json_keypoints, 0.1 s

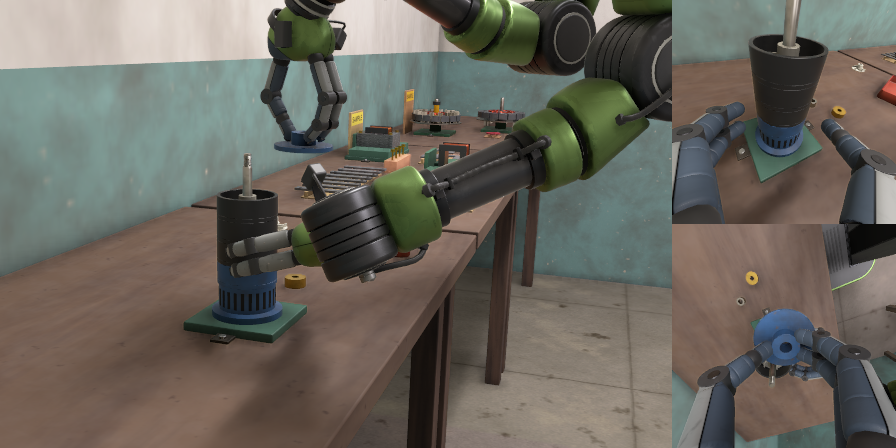R 464 102 242, -4 2 -100, -96 28 4, 22, tips 0 -19 145, 12 19 146, -12 20 147. L 468 195 101, 80 -50 -34, -53 -85 0, 84, tips 0 51 146, 12 -51 147, -12 -51 147. Base. Camera 136 1079 357, 27 -94 -23, -96 -28 2
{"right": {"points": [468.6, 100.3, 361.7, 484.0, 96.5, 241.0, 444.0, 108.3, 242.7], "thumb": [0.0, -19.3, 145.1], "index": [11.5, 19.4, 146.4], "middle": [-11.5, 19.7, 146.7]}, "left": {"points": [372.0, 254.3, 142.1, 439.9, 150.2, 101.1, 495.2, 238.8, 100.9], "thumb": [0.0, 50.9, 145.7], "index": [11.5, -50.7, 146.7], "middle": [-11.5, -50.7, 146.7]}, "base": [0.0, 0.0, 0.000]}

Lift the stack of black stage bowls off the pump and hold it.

{"right": {"points": [448.1, 71.6, 316.2, 454.9, 69.2, 195.7, 430.0, 77.2, 197.0], "thumb": [0.0, -7.7, 141.1], "index": [11.5, 9.9, 143.3], "middle": [-11.5, 9.7, 143.7]}, "left": {"points": [397.7, 240.2, 142.0, 464.2, 133.7, 101.1, 522.5, 227.3, 100.8], "thumb": [0.0, 54.3, 145.6], "index": [11.5, -52.8, 146.7], "middle": [-11.5, -52.8, 146.7]}}
